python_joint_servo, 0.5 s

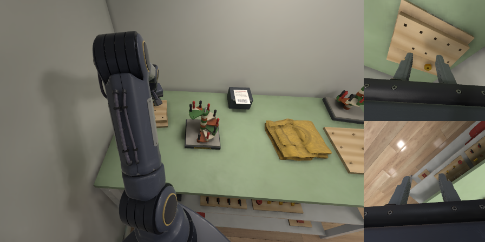R joints -14 10 -25 101 -17 67 -7, 406 -321 240, 0 0 -100, -6 100 0, 50. L joints 27 22 -26 94 -14 38 30, 357 597 133, 9 25 -97, -94 33 0, 40. Torso joints 498. Base. Head 45 49. Camera 27 55 728, 46 46 -76, 70 -71 0
right.servo_j([-0.243, 0.179, -0.430, 1.763, -0.291, 1.170, -0.129])
right.gripper.move(0.050)
left.servo_j([0.473, 0.381, -0.446, 1.632, -0.250, 0.657, 0.531])
left.gripper.move(0.040)
torso.move(0.498)
base.move(0.000, 0.000, 0.000)
head.move(0.781, 0.859)

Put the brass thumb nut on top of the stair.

right.servo_j([-0.243, 0.178, -0.430, 1.763, -0.292, 1.170, -0.129])
left.servo_j([0.735, 0.785, -0.447, 0.981, 0.080, 1.069, 0.801])
